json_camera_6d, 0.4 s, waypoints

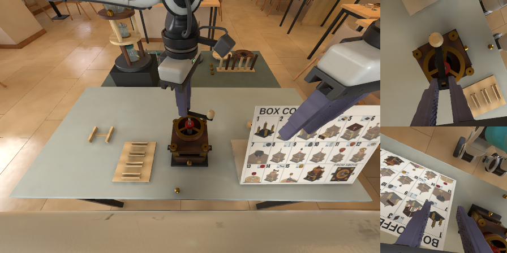R 228 7 282, 0 58 81, -97 21 -15, 48. L -17 -52 402, 0 58 81, -32 77 -55, 19. Base. Head 0 54. Camera 537, 0 -58 -81
{"right": {"position": [0.228, 0.007, 0.282], "rotation": [0.258, 0.784, -0.565, -0.966, 0.210, -0.150], "gripper": 0.048}, "left": {"position": [-0.017, -0.052, 0.402], "rotation": [0.948, 0.259, -0.185, -0.318, 0.770, -0.552], "gripper": 0.019}, "base": [0.000, 0.000, 0.000], "head": [-0.002, 0.949]}

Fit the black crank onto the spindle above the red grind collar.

{"right": {"position": [0.228, 0.008, 0.282], "rotation": [0.255, 0.783, -0.567, -0.967, 0.205, -0.151], "gripper": 0.048}, "left": {"position": [-0.003, -0.041, 0.401], "rotation": [1.000, 0.006, -0.012, -0.012, 0.810, -0.586], "gripper": 0.000}, "base": [0.000, 0.000, 0.000], "head": [-0.007, 0.945]}
